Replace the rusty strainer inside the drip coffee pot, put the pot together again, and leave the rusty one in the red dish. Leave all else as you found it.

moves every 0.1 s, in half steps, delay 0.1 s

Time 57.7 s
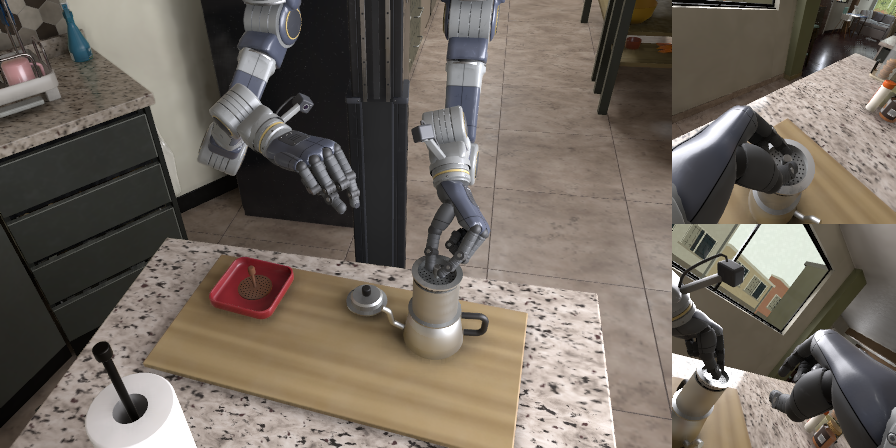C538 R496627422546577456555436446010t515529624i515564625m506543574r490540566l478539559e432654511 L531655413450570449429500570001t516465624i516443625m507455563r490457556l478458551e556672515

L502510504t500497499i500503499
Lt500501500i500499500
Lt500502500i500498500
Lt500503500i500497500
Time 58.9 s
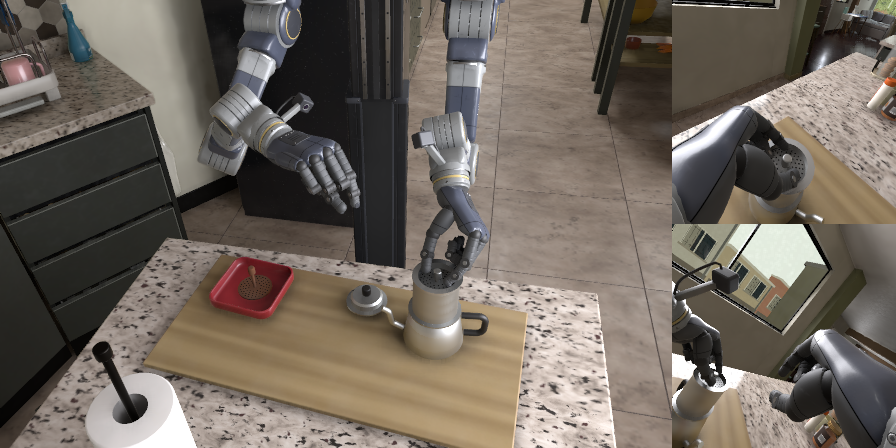C538 R496627422546577456555436446010t515529624i515564625m506543574r490540566l478539559e432654511 L531657413450570449429500570015t515474624i515432625m507457571r490459563l478460557e556673515

L502452523
L492442541i500498500m499500502r500500502l501500501
L466462561500502500500r500501501
L443494577502504499500r500501501
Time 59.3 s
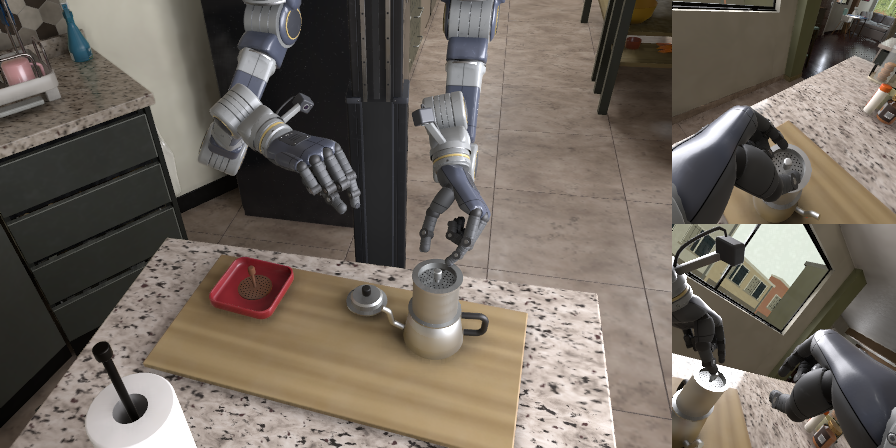C538 R496627422546577456555436446010t515529624i515564625m506543574r490540566l478539559e432654511 L530646420450570449429500570019t515477624i515429626m506457573r490459565l479461559e554672514

L435524580
L439546574500502500500
L450568560
L463584545500502500500
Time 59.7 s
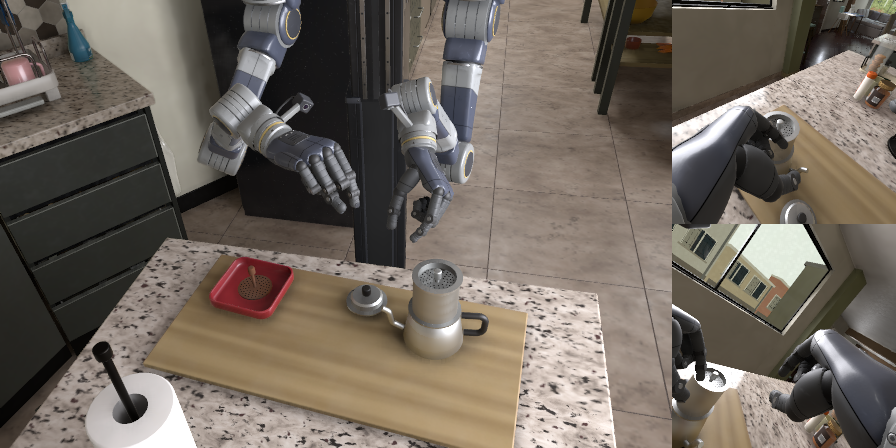C538 R496627422546577456555436446010t515529624i515564625m506543574r490540566l478539559e432654511 L517653436449570450430500571019t515477624i515429626m506457574r490460566l479461559e555677527

L477590530
L485584520
L491562515
L495540509
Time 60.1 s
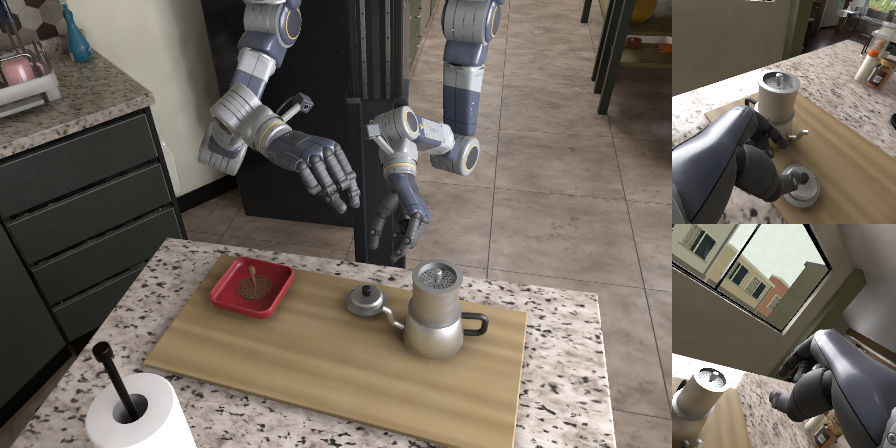C538 R496627422546577456555436446010t515529624i515564625m506543574r490540566l478539559e432654511 L512672442449570450430500572019t515477624i515429626m506457574r490460566l479461559e560680539

L498518505
hold
hold
hold
L496506495
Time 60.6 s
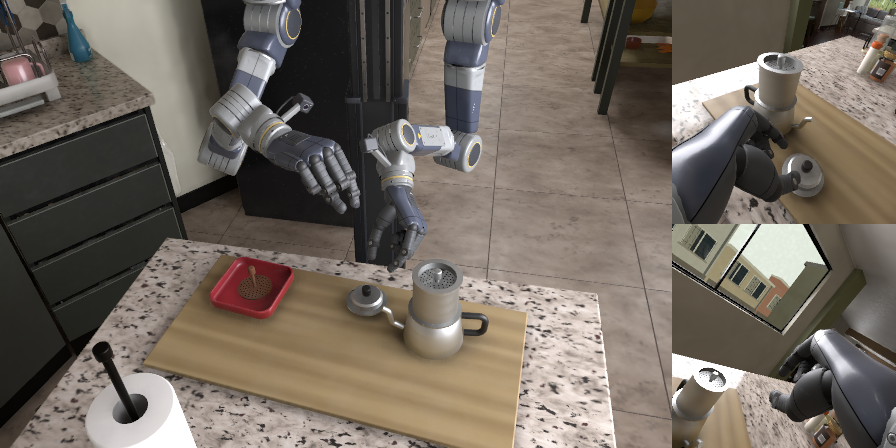C538 R496627422546577456555436446010t515529624i515564625m506543574r490540566l478539559e432654511 L511676442449570450430500572019t515477624i515429626m506457574r490460566l479461559e561680541

L489514490
L482522484
L480528480
L478530481
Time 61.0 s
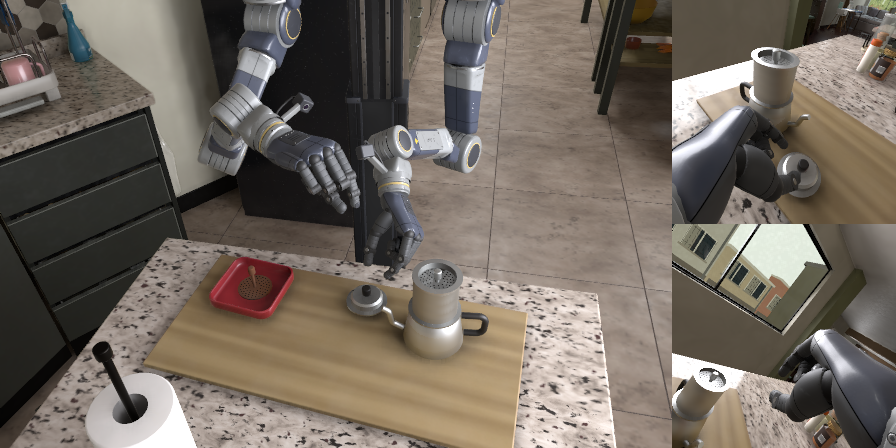C538 R496627422546577456555436446010t515529624i515564625m506543574r490540566l478539559e432654511 L508680439449570451430500572019t515477624i515429626m506457574r490460566l479461559e560680539

L478528481
L484520485
L490514492
L497506497
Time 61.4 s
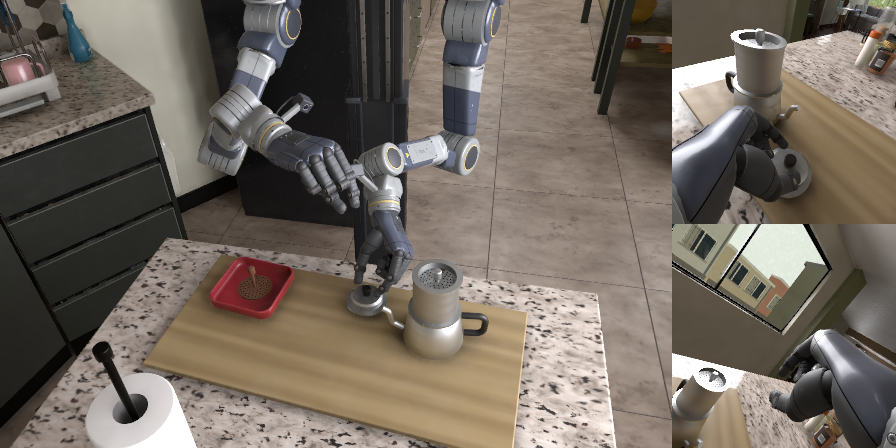C538 R496627422546577456555436446010t515529624i515564625m506543574r490540566l478539559e432654511 L504685435449570450430500572019t515477624i515429626m506457574r490460566l479461559e558680536

L500502500
hold
Lt500496500i500505500
hold
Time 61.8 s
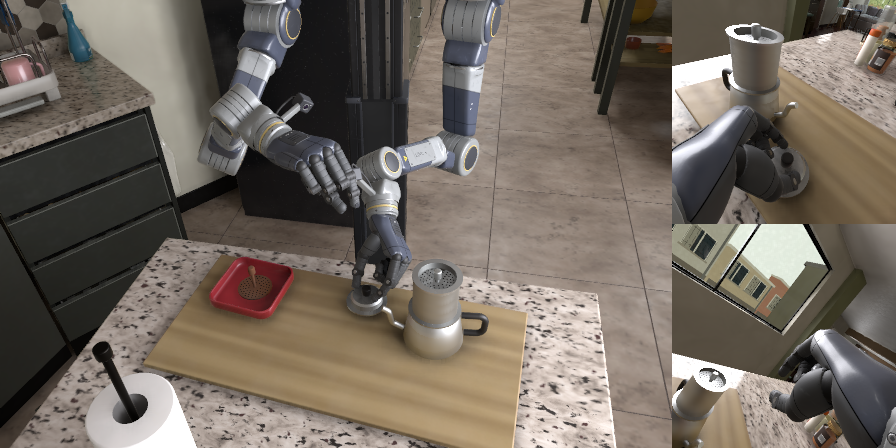C538 R496627422546577456555436446010t515529624i515564625m506543574r490540566l478539559e432654511 L503686435449570450430500572018t515476624i515430626m506457574r490460566l479461559e558680536

Lt500496500i500506500
Lt500497501i500506500
Lt500497501i500506500
Lt500496500i500506500
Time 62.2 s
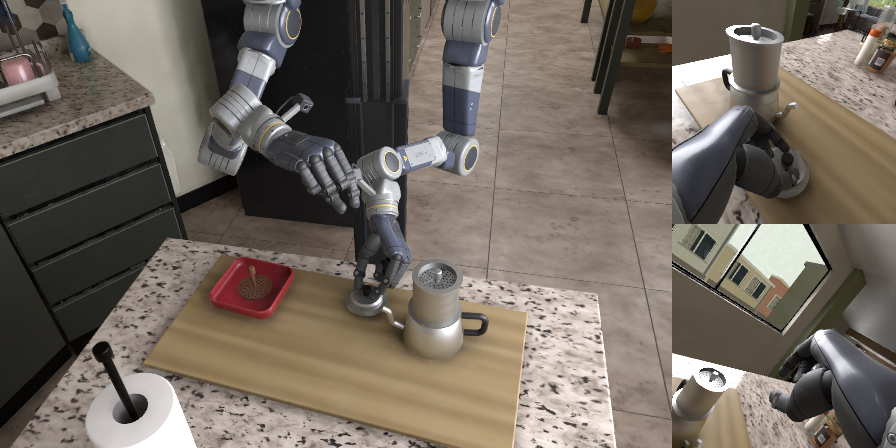C538 R496627422546577456555436446010t515529624i515564625m506543574r490540566l478539559e432654511 L503686435449570450430500572010t515472625i515436626m506457574r490460566l479461559e558680536

L501498502t500494500i501506500
Lt500494500i501506500
Lt500499499i500503499
Lt501495498i501507498r500500499
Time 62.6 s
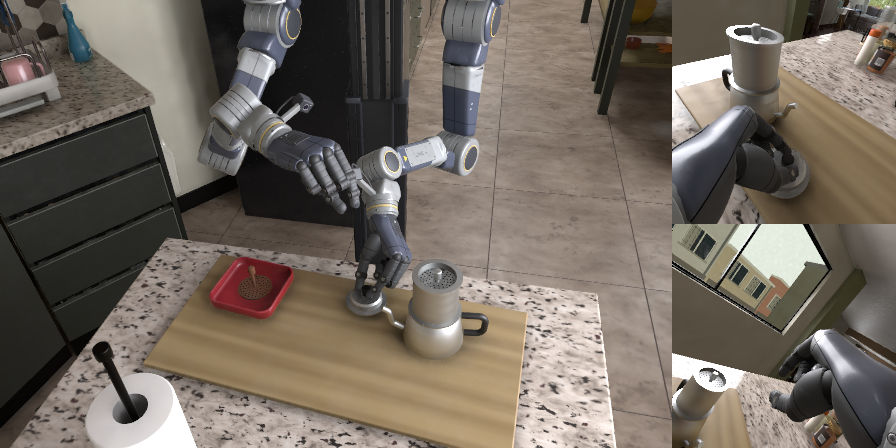C538 R496627422546577456555436446010t515529624i515564625m506543574r490540566l478539559e432654511 L503686435449570450430500572005t515469625i516441626m506457574r490460566l479461559e558680536

Lt501490497i502510496m501500497r500500497l500500498
Lt501487496i502512496
L501490502m500500497r500500497l501500497
L501476502t501487496m500500497r500500497
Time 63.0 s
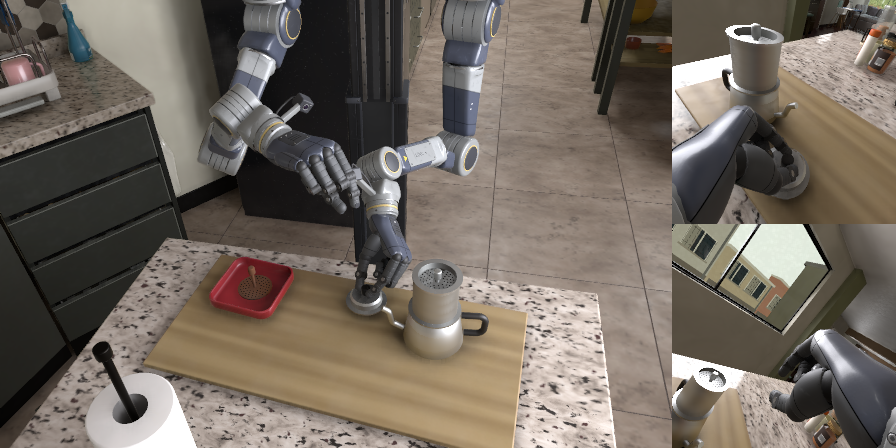C538 R496627422546577456555436446010t515529624i515564625m506543574r490540566l478539559e432654511 L503685435449570450430500572003t515468624i516442626m507457571r490460563l479461557e558679536

L503456501i502512496m500500497l501499498
L504432500m500500497r500500497l500500498
L511412495
L517402490m500500497r500499497l500500498
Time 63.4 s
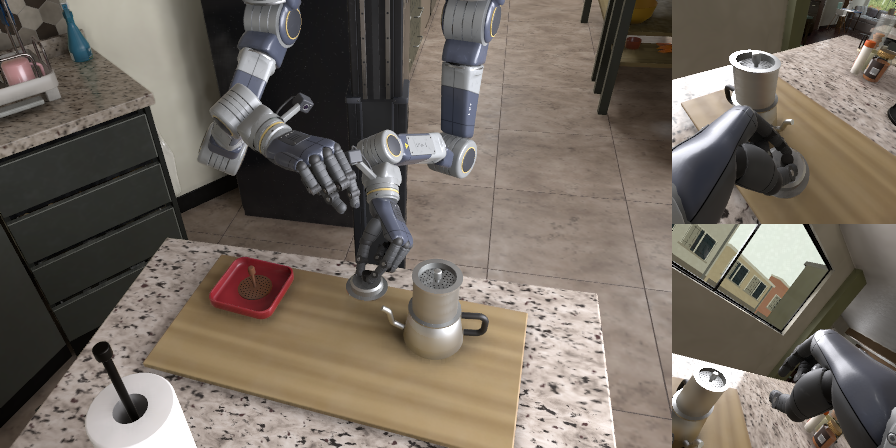C538 R496627422546577456555436446010t515529624i515564625m506543574r490540566l478539559e432654511 L504672434449570450430500572003t515468624i517442626m506457568r490460560l479461554e555678530

L524398485
L527396481t502488497m500500497r500499498l500499498
L533400476
L543408469500498500500e486464430
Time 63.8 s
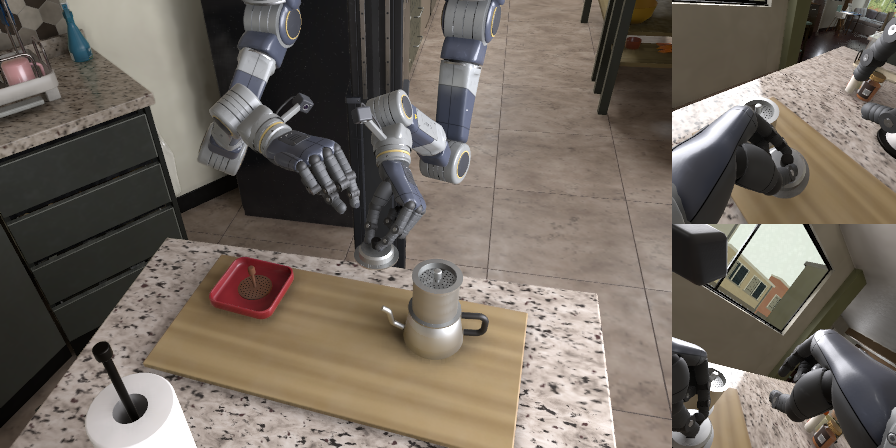C538 R496627422546577456555436446010t515529624i515564625m506543574r490540566l478539559e432654511 L510650429449570450430500572003t515468624i517442626m506457565r490459557l478460552e549672517

L558430458m500499498r500499499l500499499e500466436
L572458445500498500500
L575486444
L570508451498498501500m500499500r499499499
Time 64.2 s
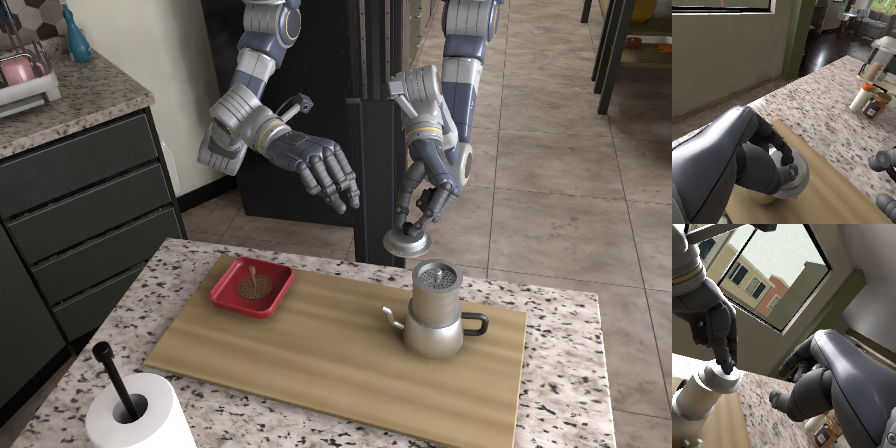C538 R496627422546577456555436446010t515529624i515564625m506543574r490540566l478539559e432654511 L524640418450571450430500571004t515468624i517442626m506456563r490458557l478459551e551667506

L550524464498496501500
L526530484
L507522497
L501510502
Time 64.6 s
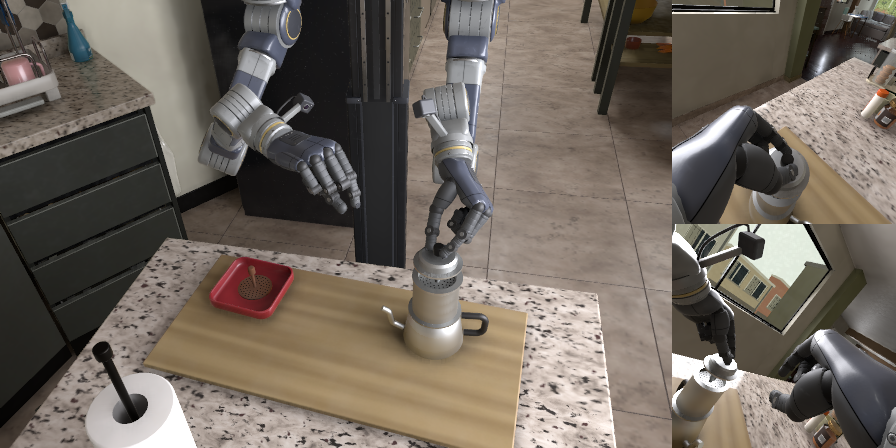C538 R496627422546577456555436446010t515529624i515564625m506543574r490540566l478539559e432654511 L531645413450570449428500570004t515468624i517442626m506455563r490458556l478459551e554668508

hold
hold
L502506504
L502512505
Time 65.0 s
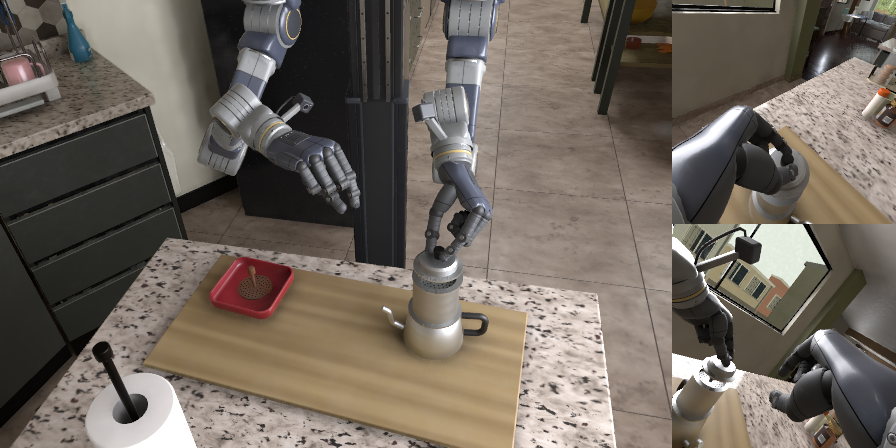C538 R496627422546577456555436446010t515529624i515564625m506543574r490540566l478539559e432654511 L531646413450570449428500570004t515468624i517442626m506455563r490458556l478459551e554669509

L501516506
L500518504
L501518502t503488497r500499500
L501516502t502491498i501509497
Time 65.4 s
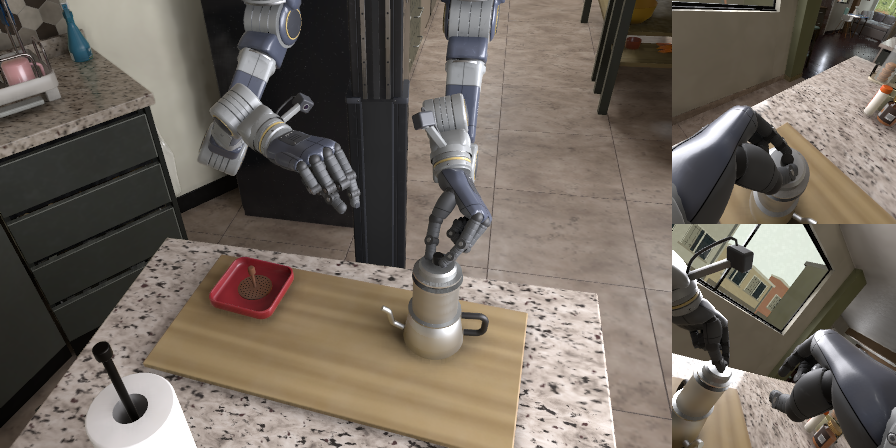C538 R496627422546577456555436446010t515529624i515564625m506543574r490540566l478539559e432654511 L531650413450570449428500570004t515468624i517442626m506455563r490457556l478459551e554671512

L501510502t500497499i500503499r500500499
Lt499501500i500499500r500501500
Lt499502500i500498500
Lt500503500i500497500
Lt500504500i500496500
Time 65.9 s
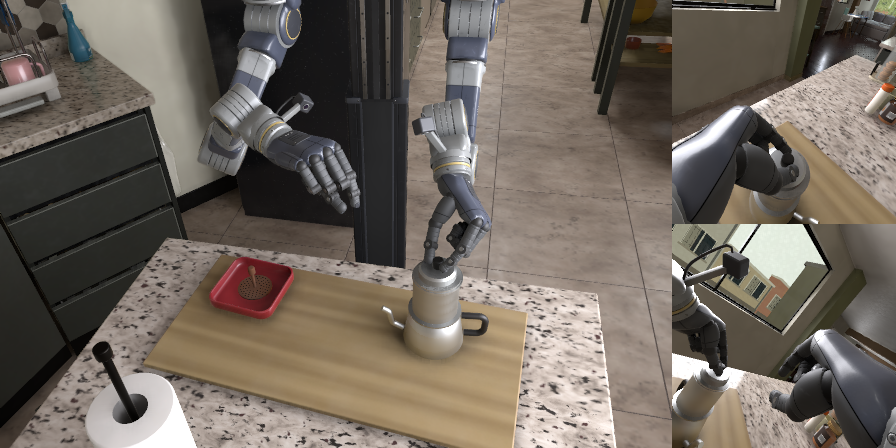C538 R496627422546577456555436446010t515529624i515564625m506543574r490540566l478539559e432654511 L531651413450570449428500570007t516470625i516440626m506455563r490458556l478459551e555671512

Lt499513500i499487500m500502503r500500503l500501501
Lt499514499m500501503r500501504l501502505
Lt498514499i499492499m500501507r500501507l500501504
Lt498507499m500500506l500501503
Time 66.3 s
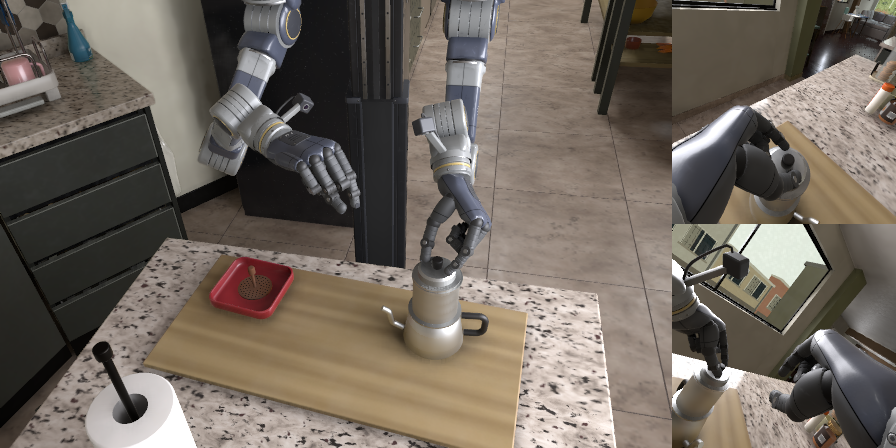C538 R496627422546577456555436446010t515529624i515564625m506543574r490540566l478539559e432654511 L531652413450570449428500570024t516482624i516428626m507456566r490459560l478460554e555671512

L502496504t500497500m500500506r500501505l500500502
L509488509t500494501m500500504r500500502
L517476519m500500503r500500502l501500502
L530456532
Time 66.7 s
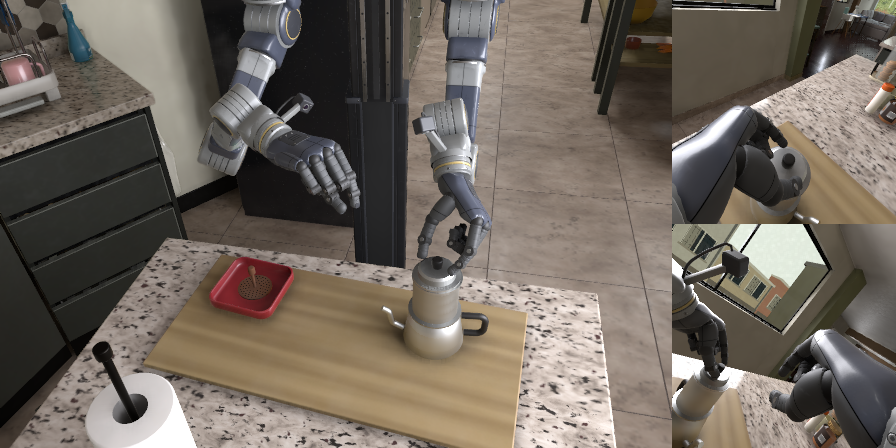C538 R496627422546577456555436446010t515529624i515564625m506543574r490540566l478539559e432654511 L533650414450570449428500570024t515481624i515427625m507456573r490460565l478460557e555671512

L540442544l500500502
L546436547t500499500l500500502
L545438545
L534452535
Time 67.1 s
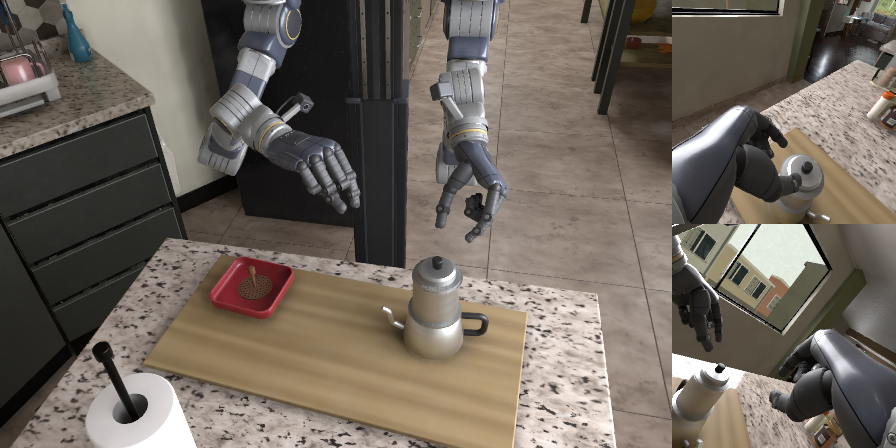C538 R496627422546577456555436447010t515529624i515564625m506543574r490540566l478539559e432654511 L541638423450570449428500570023t515480625i515427625m507456574r490460566l478461559e556669508

L522470523
L510486513
L502494505
hold
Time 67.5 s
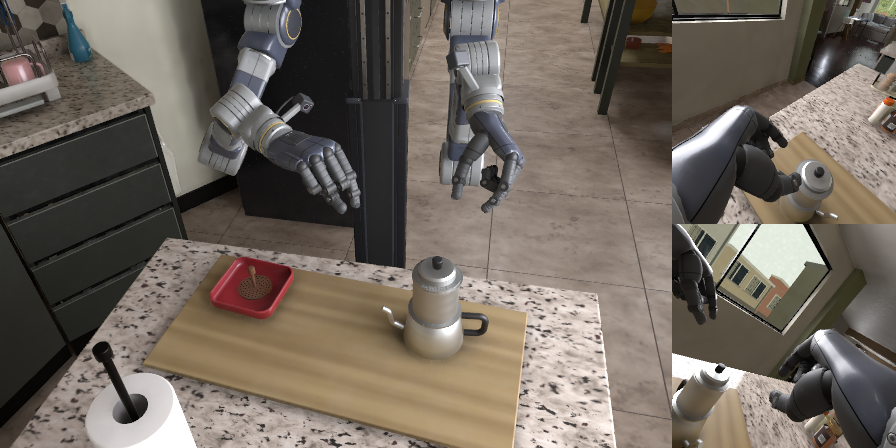C538 R496627422546577456555436446010t515529624i515564625m506543574r490540566l478539559e432654511 L545632427450570449428500570022t515479625i515427625m507456574r490460566l478461560e556667506

hold
hold
hold
hold
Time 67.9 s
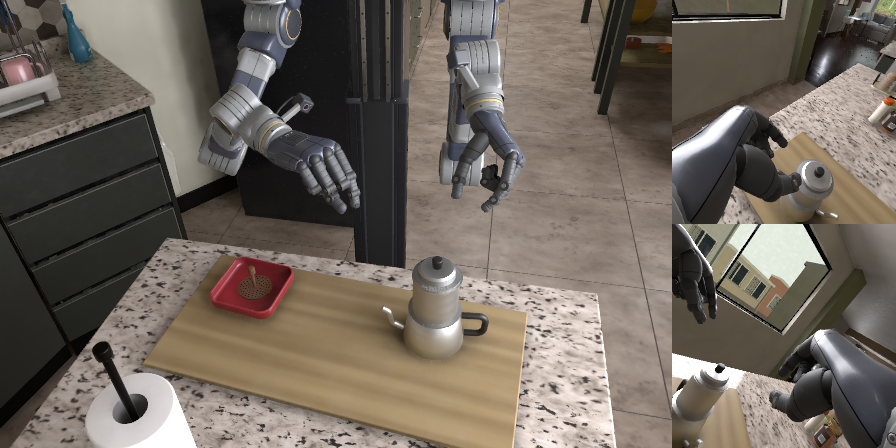C538 R496627422546577456555436446010t515529624i515564625m506543574r490540566l478539559e432654511 L545632427450570449428500570022t515479625i515427625m507456574r490460566l478461560e556667506

hold
hold
hold
hold
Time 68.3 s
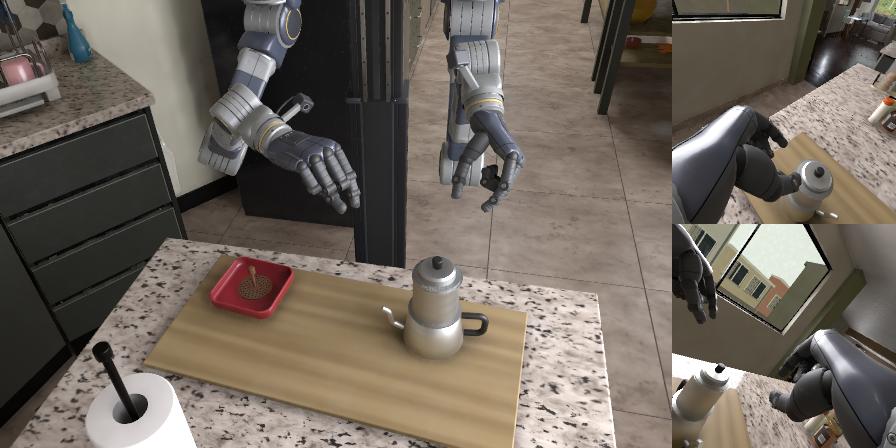C538 R496627422546577456555436446010t515529624i515564625m506543574r490540566l478539559e432654511 L545632427450570449428500570022t515479625i515427625m507456574r490460566l478461560e556667506

done
